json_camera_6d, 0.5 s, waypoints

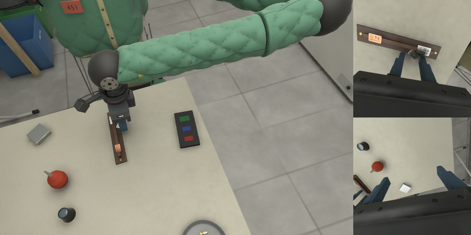R -472 107 479, 8 52 85, -98 18 -3, 110. L -160 12 701, -5 56 83, -32 -80 52, 34. Camera 609, -8 -52 -85
{"right": {"position": [-0.472, 0.107, 0.479], "rotation": [0.170, 0.835, -0.524, -0.983, 0.184, -0.026], "gripper": 0.110}, "left": {"position": [-0.160, 0.012, 0.701], "rotation": [-0.947, 0.236, -0.216, -0.316, -0.796, 0.517], "gripper": 0.034}}

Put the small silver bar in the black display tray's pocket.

{"right": {"position": [-0.472, 0.107, 0.480], "rotation": [0.170, 0.834, -0.524, -0.983, 0.184, -0.027], "gripper": 0.110}, "left": {"position": [-0.159, 0.016, 0.703], "rotation": [-0.947, 0.237, -0.215, -0.316, -0.795, 0.518], "gripper": 0.034}}
